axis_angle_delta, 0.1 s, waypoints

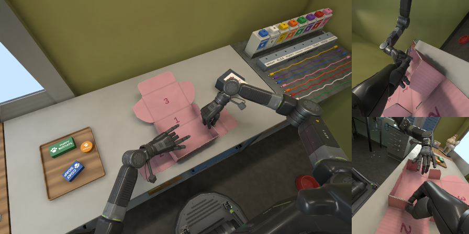R 472 -121 59, -26 2 -96, 3 100 1, 0, tips 15 39 124, 17 50 125, 7 45 63, -10 43 56, -22 42 51. L 484 88 51, 33 -42 -85, 9 91 -41, 0, tips 55 -103 76, 26 -139 102, 3 -72 130, -13 -66 122, -40 -122 86. Base. Camera 204 241 859, 42 -26 -87, -46 -89 4

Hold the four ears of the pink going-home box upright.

right position: -0.2 -0.1 -0.7; rotation: -0.71 -0.59 0.40 0.4; thumb: 0.8 3.2 -1.6; index: 0.6 -2.9 -1.6; middle: 0.0 0.0 0.0; ring: 0.0 0.0 0.0; little: 0.0 0.0 0.0
left position: 0.0 0.2 -2.3; rotation: -0.06 -0.12 0.99 0.6; thumb: 0.0 0.0 0.0; index: 0.0 -0.2 -0.2; middle: 0.1 1.0 -0.4; ring: 0.1 0.5 -0.1; little: 0.0 0.0 0.0
base: 0.0 0.0 0.0
